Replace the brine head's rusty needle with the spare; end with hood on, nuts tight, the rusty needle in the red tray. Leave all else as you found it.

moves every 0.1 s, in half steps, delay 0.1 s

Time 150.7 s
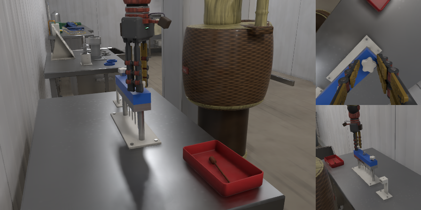C519 R488552451500600501459500409042e527406513

R500496503500386500500
R500496503500388500500
R501494501500388500500
R503494503500386500500
R502496504500386500500
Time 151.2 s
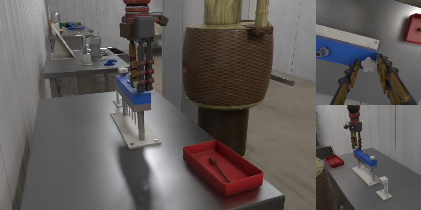C519 R488552450500600500566500425042e527406513

R500496503500386500500
R500496503500386500500
R501496501500386500500
R503496503500388500500
R501496501500388500500
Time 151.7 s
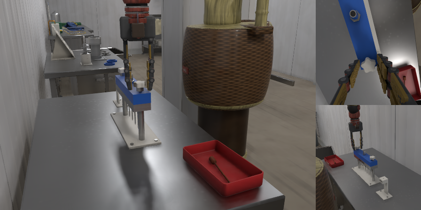C519 R488552450500600500598500521042e527405513

R501496501500386500500
R500496503500386500500
R502496504500386500500
R502496504500386500500
R501494501500386500500
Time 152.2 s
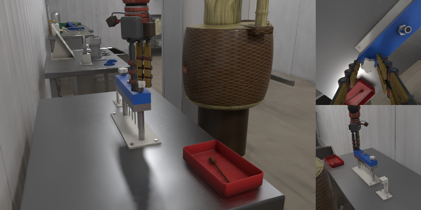C519 R488552451500600500531500595042e527406513

R501494501500394500500
R501496501500434500500
R502498504499476501500
hold
R502496504499500499486
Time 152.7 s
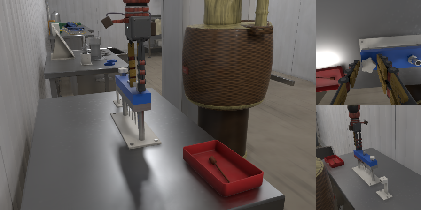C519 R488551450500600500471500596042e527406513

hold
R501496501
hold
hold
hold
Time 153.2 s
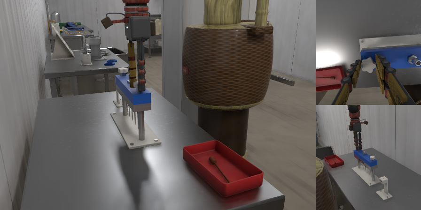C519 R488551451501600500471500596033e527406513

hold
hold
R501496501500508500500
R501496501500548500500
R501496501499590501500
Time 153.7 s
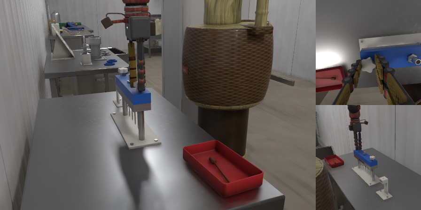C519 R488551451501600500477500597031e527406513

R501496501499610501500
R501496501500614500500
R500496500500614500500
R500496500500614500500
R500496500500616500500
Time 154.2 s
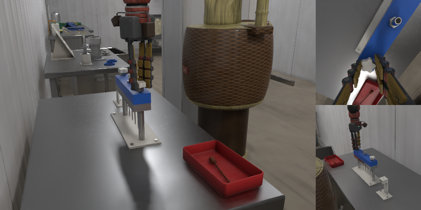C519 R488551451500600500569500573031e527406513

R500496500499616501500
R500496500499616501500
R499496501497616500500
R499496501497614500500
R499496501499614501500
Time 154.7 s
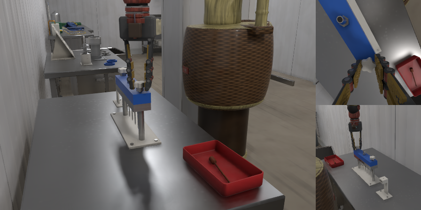C519 R488552451500600500599500487031e527406513

R499496501499616501500
R499496501499616501500
R499496501499616501500
R499496501499616501500
R499496501499616501500
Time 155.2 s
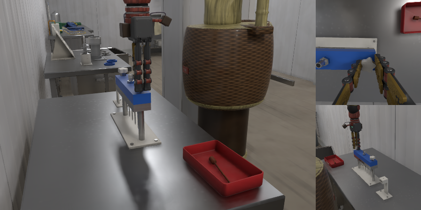C519 R488552450500600500528500404031e527406513

R500496503499614501500
R500496503499614501500
R500496503500614500500
R500496503500614500500
R500496503499614501500
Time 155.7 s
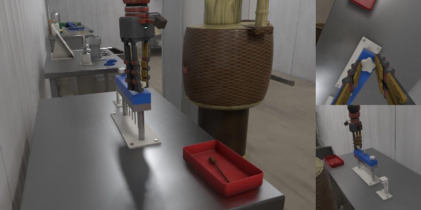C519 R488552450500600500431501428031e527406513

R500496503500614500500
R500496503500606500511
R500496503501568501500
hold
R500496503500504500500
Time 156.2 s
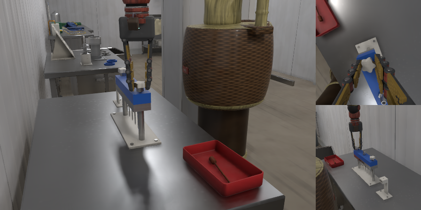C519 R488552450500600501400500502033e527406513

hold
hold
hold
hold
hold
R503496503499454501500
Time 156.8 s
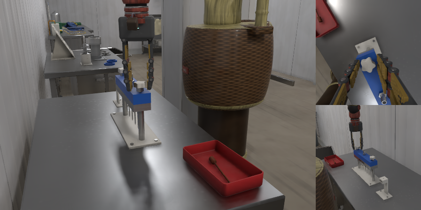C519 R488552450500600501400500502042e527406513

R503496503499406501500
R502496504500388500500
R500496503500388500500
R500496503500386500500
R503496503500386500500
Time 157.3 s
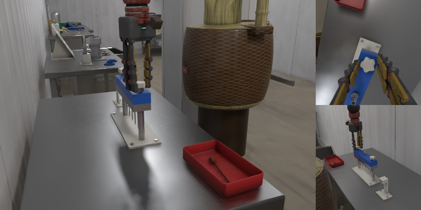C519 R488552450500600500425500434042e527406513

R503496503500386500500
R502496504500386500500
R500496503500386500500
R500496503500388500500
R501496501500388500500
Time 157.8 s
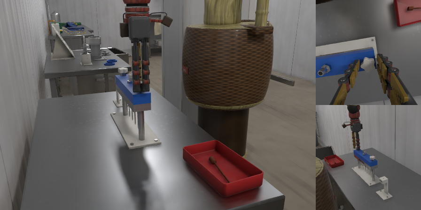C519 R488552450500600500531500405042e527406513

R503496503500386500500
R503496503500386500500
R502496504500386500500
R500496503500386500500
R500496503499386501500
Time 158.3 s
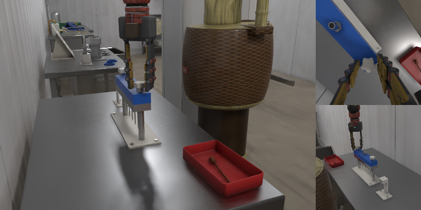C519 R488552450500600500595500469042e527406513

R501496501499388501500
R503496503500388500500
R503496503500386500500
R502496504500386500500
R502496504500386500500
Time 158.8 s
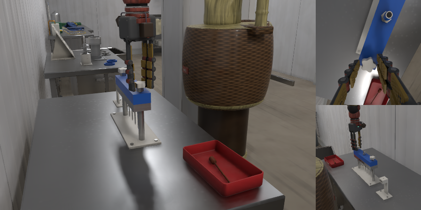C519 R488552450500600500567500574042e527406513

R502496504500386500500
R501496501499386501500
R501496501499394501500
R503496503500434500500
R502496504500476500500
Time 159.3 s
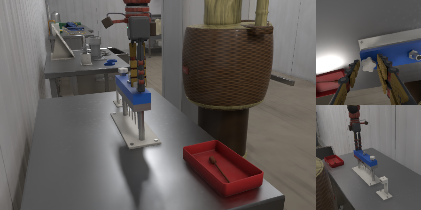C519 R488552450500600500475500597042e527406513

hold
R500496503500500500486
hold
hold
hold
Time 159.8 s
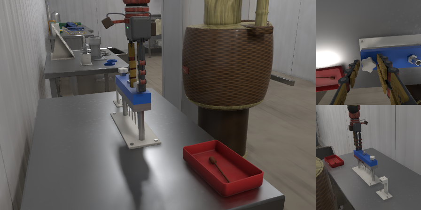C519 R488552450500600500471500596042e527406513

hold
hold
R503496503500508500500
R503496503500546500500
R503496503500588500500
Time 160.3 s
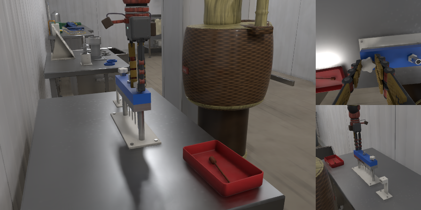C519 R488552451500600500473500596031e527406513

R503496503499610501500
R501496501500614500500
R501496501500614500500
R501496501497614500500
R501496501499614499500
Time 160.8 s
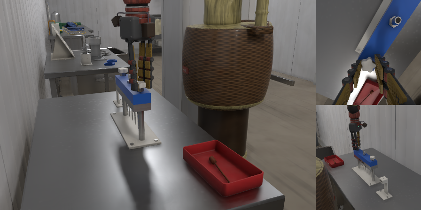C519 R488552451500600500569500572031e527406513

R501496501500614500500
R501496501500614500500
R501496501500614500500
R500496503499614501500
R500496503499614501500
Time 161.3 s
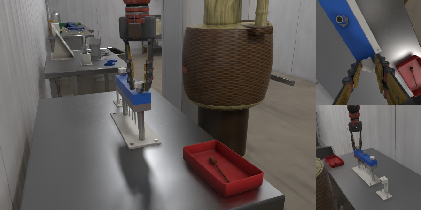C519 R488552450500600500597500476031e527406513

R500496503500614500500
R502496504500614500500
R502496504499614501500
R502496504499612501500
R502496504500612500500
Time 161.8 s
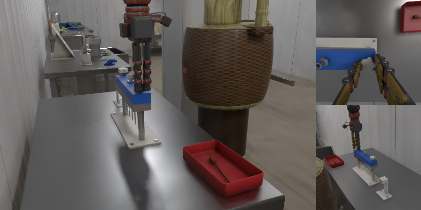C519 R488552450500600500527500404031e527406513

R502496504500614500500
R502496504500614500500
R502496504500614500500
R503496503499614501500
R503496503499614501500
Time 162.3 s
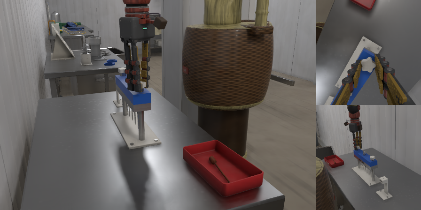C519 R488552450500600501439501421031e527406513

R503496503500614500500
R503496503500606500511
R503496503500568500500
hold
hold
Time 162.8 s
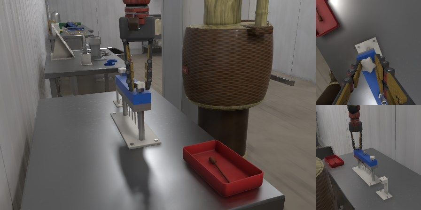C519 R488552450500600501400500502031e527406513

hold
hold
hold
hold
R500496503500494500500
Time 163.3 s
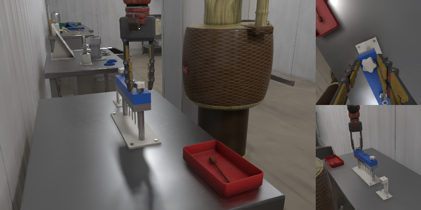C519 R488552450500600501400500502042e527406513

R500496503500454500500
R502496504500412500500
R502496504500390500500
R503496503500386500500
R501496501500386500500
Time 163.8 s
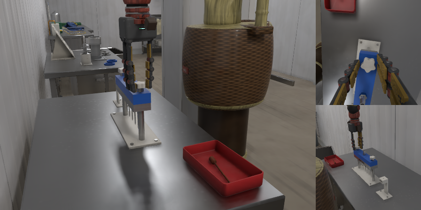C519 R488552451500600501413500451042e527406513

R500496503499386499500
R500496503499386499500
R502496504500388500500
R503496503500388500500
R503496503500386500500
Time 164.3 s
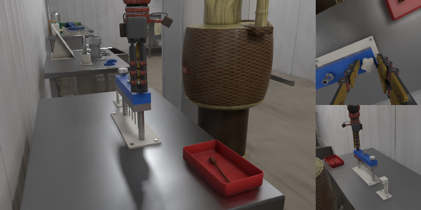C519 R488552450500600500499500400042e527406513

R500496503500386500500
R500498503500386500500
R500498503500386500500
R503496503500386500500
R503494503500388500500
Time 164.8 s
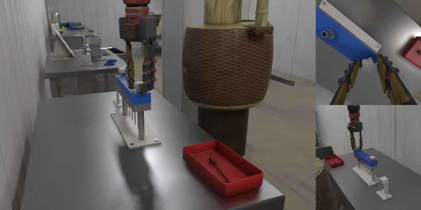C519 R488552450500600500591500459042e527406513

R501496501500388500500
R500496503499386501500
R500496503500386500500
R502496504500386500500
R503498503500386500500
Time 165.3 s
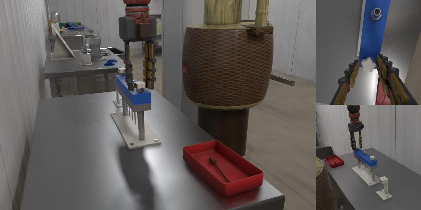C519 R488552450500600500581500558042e527406513

R503496503500386500500
R501496501500388500486
R500496503500388500500
R502496504500394500500
R502496504500432500500
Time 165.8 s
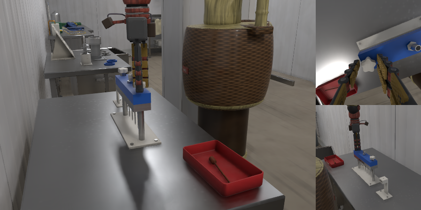C519 R488552450500600500491500600042e527406513

Re494500489
hold
R501496501
hold
hold
R501496501497546500500
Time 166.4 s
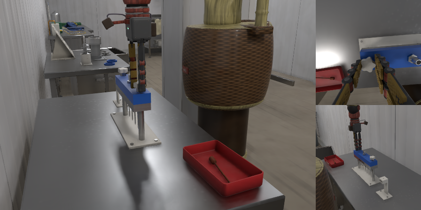C519 R488552451500600501471499596032e527406513

R501496501497592500500
R501496501500612500500
R501496501500614500500
R501496501500614500500
R500496503500614500500
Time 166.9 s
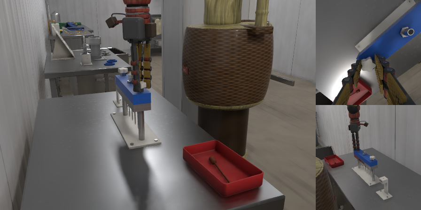C519 R488552451500600500544500590032e527406513

R500496503500614500500
R500496503500614500500
R500496503500614500500
R500496503500614500500
R502496504499612501500
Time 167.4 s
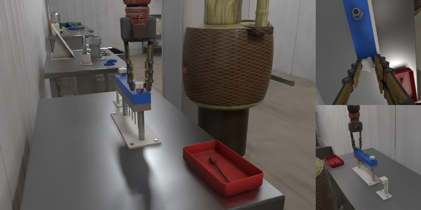C519 R488552450500600500600500507032e527406513

R502496504499612501500
R502496504500614500500
R502496504500614500500
R502496504500614500500
R502496504500614500500
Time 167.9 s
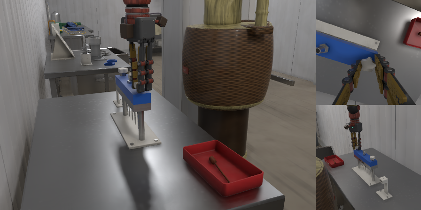C519 R488552450500600500556500417031e527406513

R502496504500614500500
R503496503500614500500
R503496503500614500500
R503496503500614500500
R503496503500614500500
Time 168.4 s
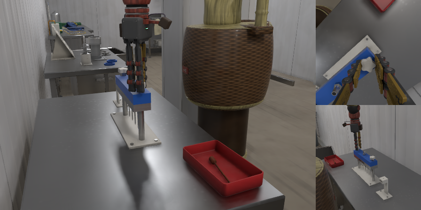C519 R488552450500600500456500410031e527406513

R503496503500614500500
R503496503500614500500
R503496503500606500510
R503496503500566500500
R503496503500524500500
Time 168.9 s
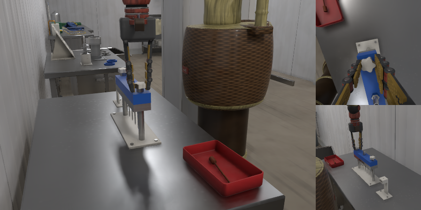C519 R488552451500600500400500491031e527406513

hold
R503496503500500500500
R501496501
R501496501499492501500
R501496501499454501500
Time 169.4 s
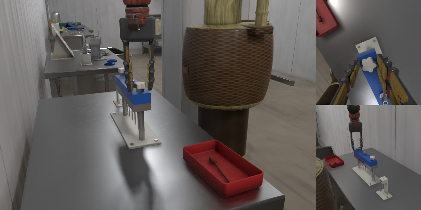C519 R488552451500600501400500502042e527406513

R500496503500412500500
R500494503500390500500
R500496503500386500500
R503496503500386500500
R503496503500386500500
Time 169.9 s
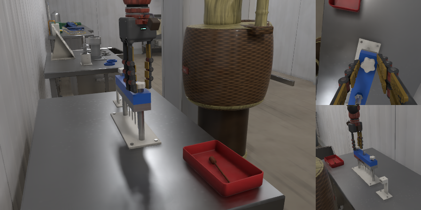C519 R488552450500600500419500442042e527406513

R500494503500386500500
R500496503500386500500
R500496503500388500500
R502496504500388500500
R502496504500386500500
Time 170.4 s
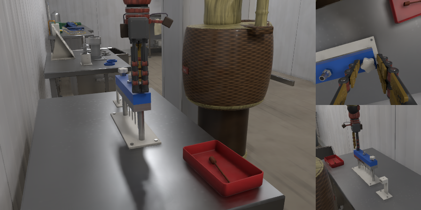C519 R488552450500600500520500402042e527406513

R503496503500386500500
R501496501500386500500
R501496501500386500500
R500496503500386500500
R500496503500388500500
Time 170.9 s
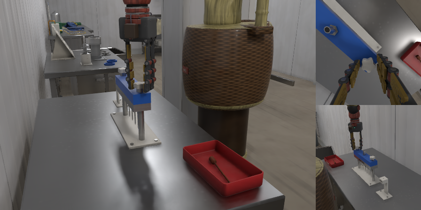C519 R488552450500600500595500469042e527406513

R500496503499388501500
R503496503499386501500
R503496503500386500500
R503496503500386500500
R500496503500386500500
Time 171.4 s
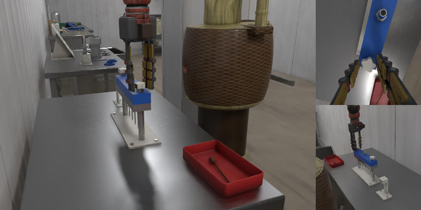C519 R488552450500600500575500567042e527406513

R500494503500386500480
R500494503500388500500
R503496503499394501500
R503496503499432501500
hold
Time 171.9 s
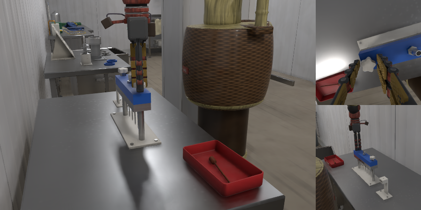C519 R488552450501600500491500600042e527406513

hold
hold
R501496501500500500500
hold
hold
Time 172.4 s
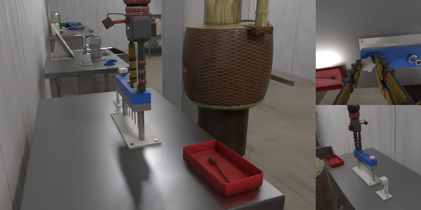C519 R488552451500600500471500596031e527406513

R501498501500544500500
R501498501500588500500
R501498501500606500500
R501498501500606500500
R501498501500606500500
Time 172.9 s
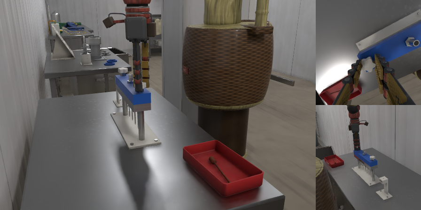C519 R488552451500600500521500598031e527406513

R500498503499606499500
R500498503499608499500
R500498503500608500500
R500498503500606500500
R500498503499606501500
